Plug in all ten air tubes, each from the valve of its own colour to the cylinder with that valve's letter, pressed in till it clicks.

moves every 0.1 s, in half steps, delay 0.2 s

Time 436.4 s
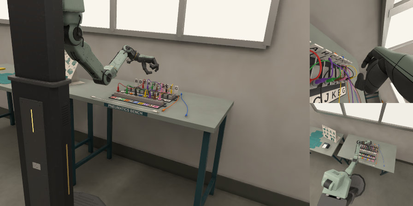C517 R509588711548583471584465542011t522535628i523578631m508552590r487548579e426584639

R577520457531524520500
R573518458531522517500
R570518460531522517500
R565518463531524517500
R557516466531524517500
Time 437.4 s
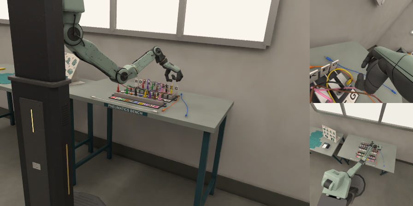C517 R544599693509598515599493485011t522535628i523578631m508552590r487548579e452577627

R507502496
hold
hold
hold
hold
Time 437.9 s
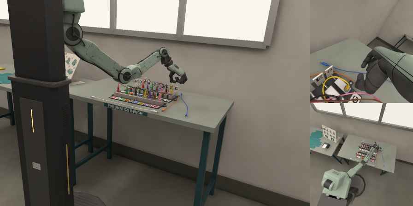C517 R548600691505597524598500479011t522535628i523578631m508552590r487548579e454576625

B503500500
B513500500
B527500500
B539500500
B546500500
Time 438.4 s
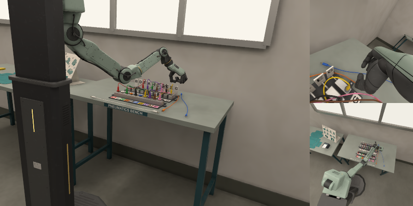C517 R549599693505597525598500479011t522535628i523578631m508552590r487548579e456576631

B550500500
B549500500
B544500500
B535500500
B524500500
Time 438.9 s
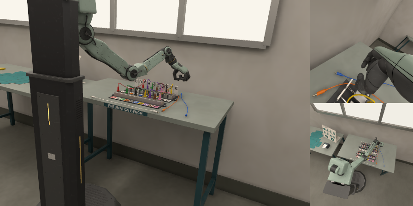C517 R558600719505597524598500479011t522535628i523578631m508552590r487548579e466576655

B511500500
hold
hold
R499504498 B500500500
R499514503
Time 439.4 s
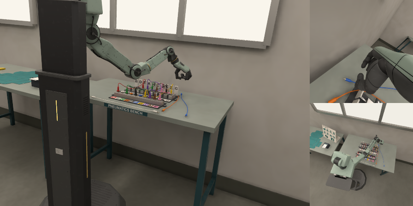C517 R561600727505597524598500479011t522535628i523578631m508552590r487548579e468576661

R499520503
R499522498498500501500
R499524496498502501500
R502528499
R502534503
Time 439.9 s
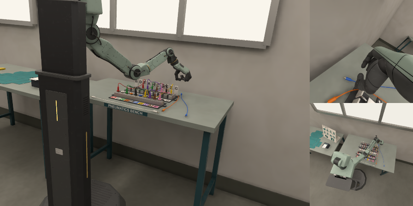C517 R561604726505597523598500478011t522535628i523578631m508552590r487548579e467577661

R502534503
R500532500
R499532496
R498530494
R497526495
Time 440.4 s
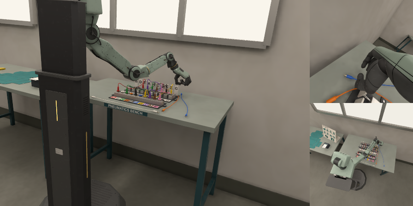C517 R561613727505597523598501478011t522535628i523578631m508552590r487548579e466579660

R496518498502498499500
R497510499
R499506498
R499504498
hold
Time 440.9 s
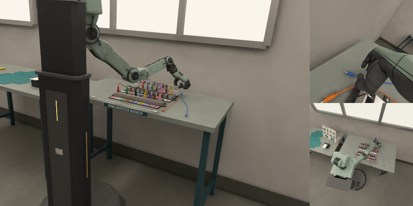C517 R561619726505597524598500479011t522535628i523578631m508552590r487548579e465582658

R500500500
hold
hold
R503512508500496500500
R506526515500492500500
R507532517499492498500
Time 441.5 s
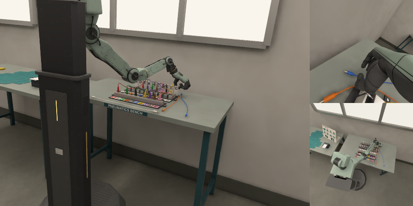C517 R561620726505597524598500480011t522535628i523578631m508552590r487548579e465582658

R505530518501492497500
R505528518502490499500
R507528517500490500500t500501501
R505526514
R501526512
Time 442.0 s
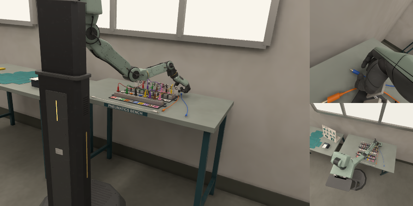C517 R563629731503597524599500489011t522535628i523578631m508552590r487548579e466579660

R500520507
R499510503t500501500i500498500
Rt500504500i501495500
R499504498
Ri501495500
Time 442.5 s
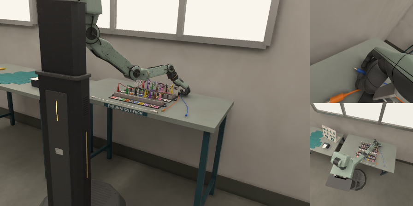C517 R563633733503597524599499489008t523537629i524576631m508552590r487548579e467578661

Ri500495500
Rt499501500i500495500
Rt499502500i500495500
Rt499500500i500498500
Rt500505498i501494497m500500498r500500499
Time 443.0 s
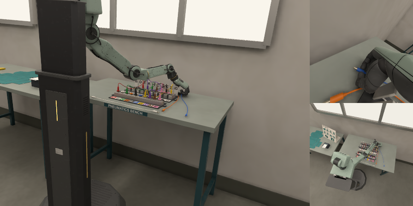C517 R563633733503597524599499489001t522540628i524568631m508552590r487548579e467578661

Rt501512494i502489493m500499496r500500496
R500502500t502517492i503484490
R500496500i503486491m500500496r500500496
R500488500t502513495i502488494m500500496r500500497
R500476500t502509496i500492496m500500496r500500497
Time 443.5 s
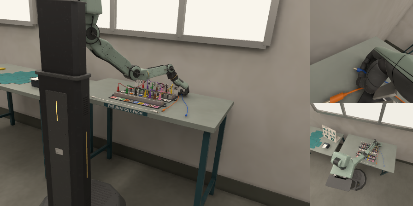C517 R563633733503597524599500489000t522542628i526566630m508552585r487548575e467578660

R500464500t502507497i501493497m500500496r500501497
R503452498m500500496r500501497
R508440494496496498500m500500496r500501497
R508432490490488492500
R501430487485480486500m500501498r500501497
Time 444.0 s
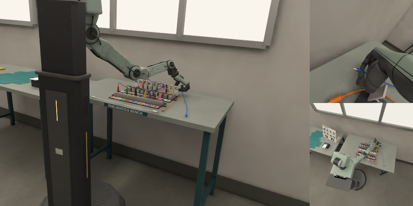C517 R564622732504597523600499490000t523542628i525566631m508552579r487549570e467577661

R497432481483474478500t501508497i501492496
R495434475480470475500t501510495i501490494m500502499r500502498
R492438467478468474500t502512494i502489493m500501499
R491438462478466474500t502513493i503487492
R489436459478466471500t502515493i503485491
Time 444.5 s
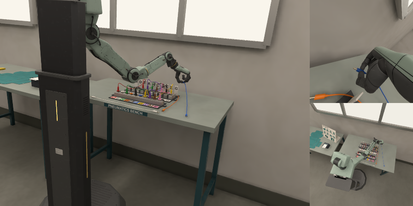C517 R564603725520598509596479517000t523542628i525566631m508554576r487552567e464584657

R490434456478468471500t502517492i503484490
R489430452478468471500
R490428449478468471500t502518491i503482489
R489426445477470470500
R488424443477470470500
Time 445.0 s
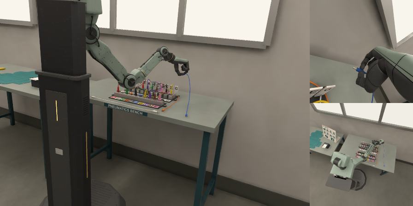C517 R562583712546589499576461552000t523543628i526567631m508554576r487552567e460592649

R487426439477470470500
R487426434476470468500
R487428431476470468500
R488430429477472470500
R487434427477472470500
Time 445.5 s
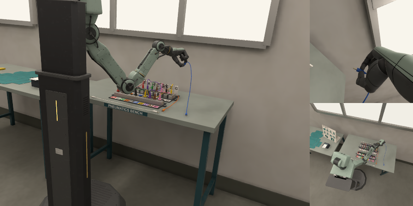C517 R559561695572570498543457579000t523543628i525566631m508554576r487552567e460597639

R486438425478472467500
R486442425478474467500
R487444427478474467500
R487446427476474468500
R488448429476476468500
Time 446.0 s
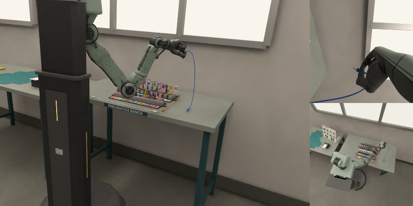C517 R555543674590543507508469595000t523543628i525566631m508554576r487552567e464598626

R488450429479476469500
R488452429481476472500
R489452430485482478500
R492454435491488487500
R495460443497494495500
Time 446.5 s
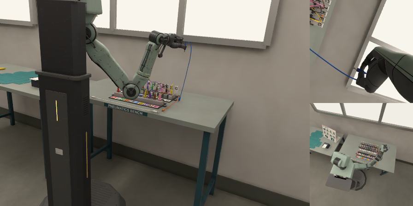C517 R551528655596519521481490598000t523543628i525566631m508554576r487552567e472595611

R496466452
R497472463t503516492i504484490
R496476473t502512494i502487492m500501499
R499486484t502508497i502491495r500501499
hold
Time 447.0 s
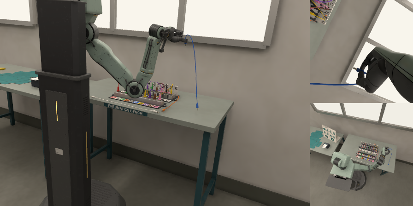C517 R550518643596517523478492597000t523543628i524566631m508554576r487552567e478589601

hold
Rt501508496r500499501
hold
hold
hold
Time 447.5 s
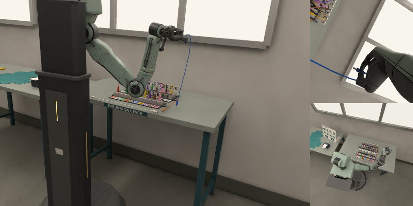C517 R550518642596517523478491597000t523542629i525566631m508555575r487552567e479588601

B493500500
B482500500
B470500500
B461500500
B453500500
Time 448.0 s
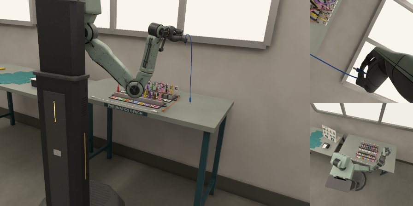C517 R547518634596517523478492597000t523542629i525566631m508555575r487552567e476588594

B448500500
B445500500
B446500500
B450500500
B456500500
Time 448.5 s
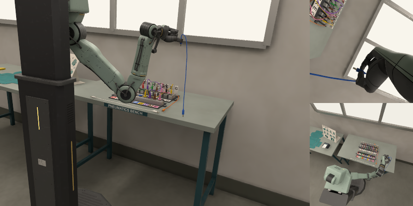C517 R536518605596517523478491597000t523542629i525566631m508555575r487552567e466588567

B464500500
B474500500
B486500500
hold
hold
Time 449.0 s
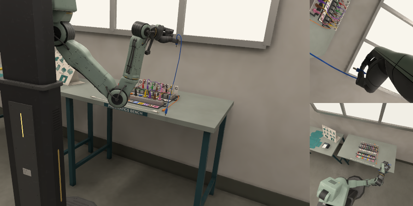C517 R531518591596517523478491597000t523542629i525566631m508555575r487552567e460588550

hold
hold
hold
hold
hold
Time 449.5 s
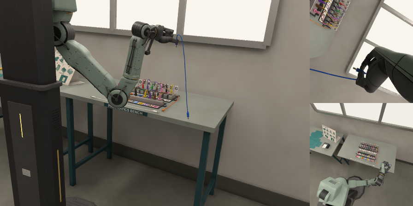C517 R531518592596517523478491597000t523542629i525566631m508555575r487552567e460588551

R499500503
hold
hold
hold
hold
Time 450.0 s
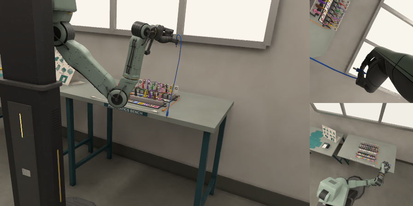C517 R531518592596517523478491597000t523542629i525566631m508555575r487552567e460588551

R498500501
R489500505498506501500
R478500510495512503500
R471498517492522506500
R470498520491532508500t502509496m500499501
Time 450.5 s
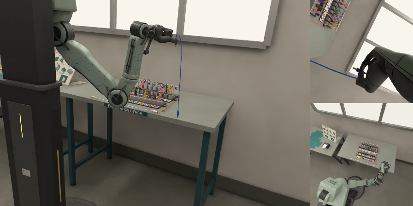C517 R529518593597518518483493598000t523542629i525566631m508555575r487552567e460588553

R474498518491536508500i502490494
R478496517491536508500t502511495i502488493
R481498518493534507500t502514493i502486491
R479498519495534506500t502516492i503485490
R477498520495532506500t502517491i503483489
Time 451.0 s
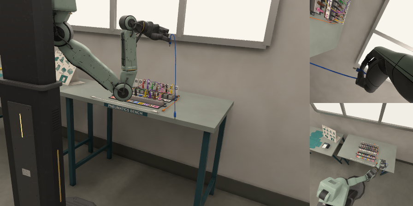C517 R522518597596525486514500599000t524542629i526566631m508554576r487552567e462584574

R476498521495532506500t502518490i502482488
R469500521495532503500i504483489
R460500523495530503500
R454500521497530502500
R442500522496530501500
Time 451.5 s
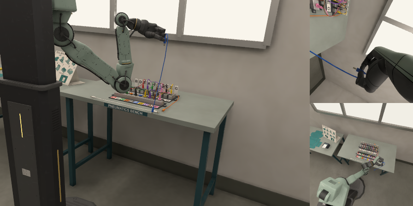C517 R512518601585529456545506589000t524542629i525566631m508554576r487552567e455581598

R431500523496528501500
R421500527497526499500
R414500530498522497500
R410504532499518496500
R407508534501516494500
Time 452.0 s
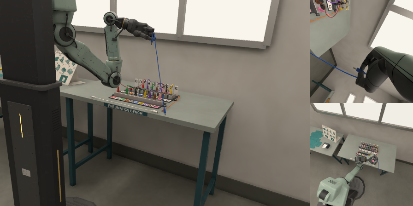C517 R491519607573528437564506577000t524542629i525566631m508554576r487552567e434582619

R410522535500514493500
R418548532499512491500
R436570524499508491500
R465582512499506491500
R486586505502506492500
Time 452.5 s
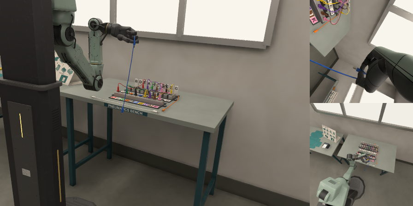C517 R470529615568524431571501570000t524542629i525566631m508554576r487552567e406595619

R497588502502504492500
R499584503500502490500
R500578500500502490500
R502568506503498493500
R507554532501490497500
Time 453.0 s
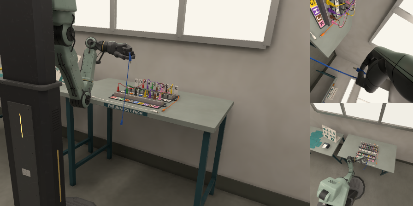C517 R468552615567518428574493567000t524542629i525566631m508554576r487552567e397612591

R514542556500482500500
R517542575499476503500t502516491i503485490
R521548587501474504500t502517490i504484489
R525552597501474504500t502518490i504483488
R528556605499474503500
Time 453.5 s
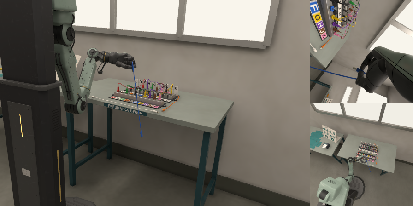C517 R473566632578518440562493578000t524542629i525566631m508554576r487552567e395614584

R527562607499474503500i504483489
R526564606499474506500
R525568597499474506500
R522572586501474504500
R519574571501474504500
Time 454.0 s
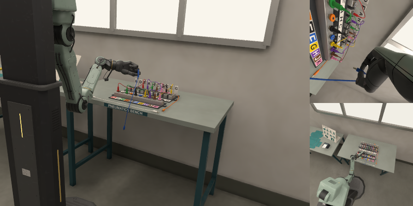C517 R480584661589520459543496590000t524542629i525566631m508554576r487552567e397613587

R514572553501476504500
R510568532501478504500
R506562515502480503500
R502546506501484502500
R500532500501490502500t502516491i504485490
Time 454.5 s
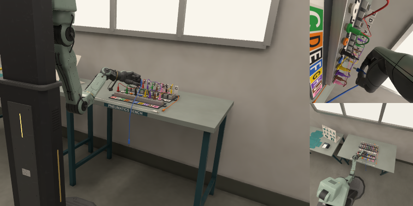C517 R484605675595524478523496597000t524542629i525566631m508554576r487552567e397615581

R500520500501494502500t501512494i502488493m500501499r500501499
R500512500500496500500t501508496i502492495
Rt500509496i502491495
R500500500
Rt500511495i502489494r500499501
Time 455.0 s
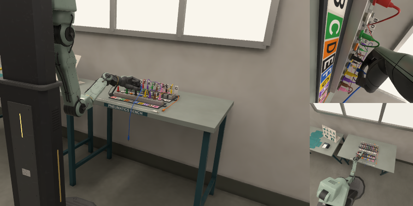C517 R484609675595524482519496598000t523542629i525566631m508555575r486553566e396616578

Rt500509496i501490495
Ri502490495
Rm500499501
hold
R500502500
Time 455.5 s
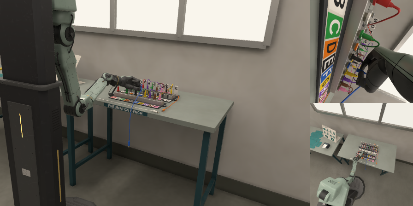C517 R484609675595525482519496598000t523542629i525566632m508554575r487552567e396616578

R499506503498500501500
R499510503497500502500t501510495i501489494
R499512503t501512494i502488493
R499512503498500501500t502514493i503486491
R498512501t502516492i503484490
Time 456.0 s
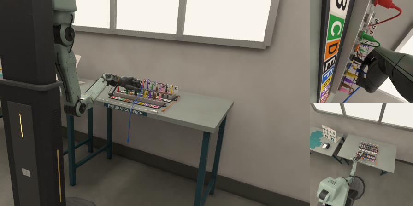C517 R484611675595526482519497598000t523542629i525566632m508554576r487552567e396616578

R498510501t502518491i502483489
R498510501t502520489i504481487
R498510501
R497510499
hold
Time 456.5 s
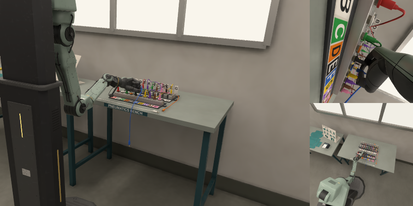C517 R484613676595527482519498598000t523542629i525566632m508554576r487552567e396616578

hold
hold
R498498501
R498490501
R498490501
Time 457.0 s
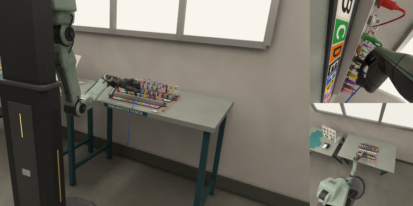C517 R484613676595527482519498598000t523542629i525566632m508554576r487552567e396616578

R498494501
R500496500
hold
Rt502518490i503482488
Rt501514493i502486492m500501499r500501499
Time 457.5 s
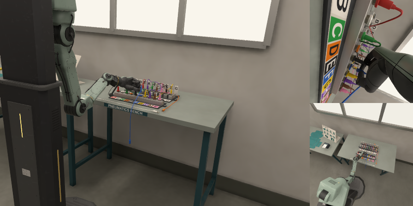C517 R484611676595526482519498598000t523542629i525566632m508554576r487552567e396616579

Rt500510495i501490494
hold
Ri500490494
Rr500499501
R497504499502498496500
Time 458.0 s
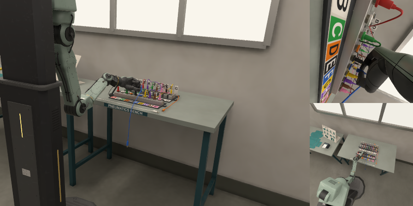C517 R484611676595526482519498598000t522542629i525566632m508555575r486553566e396616579

R497506499504498495500
R497508499502500496500t502512494i503488493m500499501
R498510501t502514493i503486492
R498510501t502516492i502485490
R497510499t502517491i501483489
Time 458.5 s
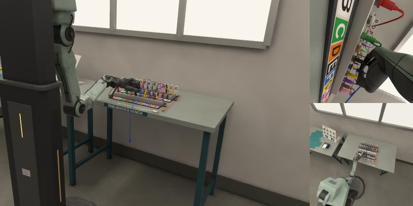C517 R484612676595524483519495598000t522542629i526566632m508554576r487552567e396616577

Rt503519490i504482488
R497508499t503520489i504481487
R498506501m500500499
hold
hold
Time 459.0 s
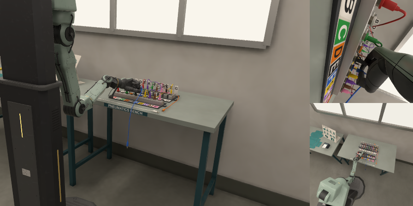C517 R484613676595525483519495598000t522542629i525566632m508554576r487552567e396616577

hold
R497498499
R497490499
R498490501
R498494501
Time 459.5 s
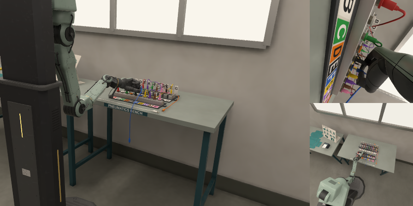C517 R484612675595525483519495598000t522542629i525566632m508554576r487552567e396616577

Rt503519490i504482488
Rt502514493i503486491m500500499r500501499
Rt501510495i502490494
hold
hold
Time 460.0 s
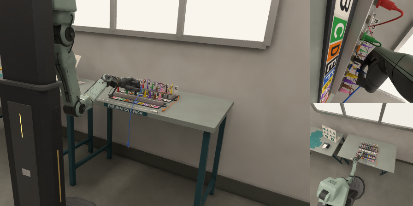C517 R484611676596524483519496598000t522542629i525566632m508554575r486552566e396616577

R497500499496500508500m500500501r500499501
R496504501492498513500
R497506502494498509500t502512494i503488493
R498506501t501510495i502489494
R499508498t501511495i501489493
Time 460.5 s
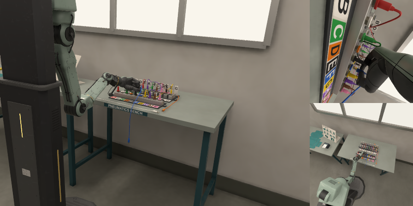C517 R483612676594529482518501598000t522542629i527565632m508554576r487552567e396616579

R499508498t501513494i500487492
R498506501t502515493i503485491
R498506501t502517491i503484489
Rt503519490i503482488
Rt503520489i503481487
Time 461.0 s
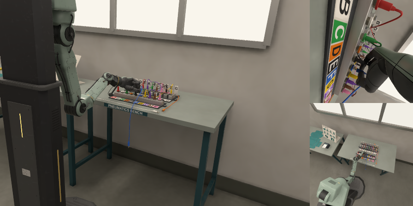C517 R484613676594530482518500598000t522542629i526565632m508554576r487552567e396615579

hold
hold
R497498499
R498490501
R498490501
